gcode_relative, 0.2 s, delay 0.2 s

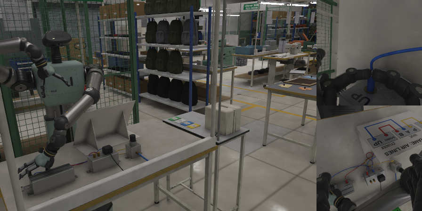R 287 -64 420, 0 35 -94, 0 94 35, 126, tips 0 -75 145, 23 74 147, 0 74 147, -23 74 147. L 555 -260 39, -12 -59 -80, -15 81 -57, 0, tips 0 13 131, 23 -78 145, 0 -4 132, -23 -78 145. Base. Camera 1862 -259 754, -84 47 -29, 49 87 -2

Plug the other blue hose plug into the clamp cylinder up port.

T1 G91 G1 X0.7 Y0.0 Z-0.1
T2 G91 G1 X-7.3 Y-3.1 Z-1.3 A0.0 B0.0 C0.0 S0.0
M100 (base) 0.4 0.0 0.1
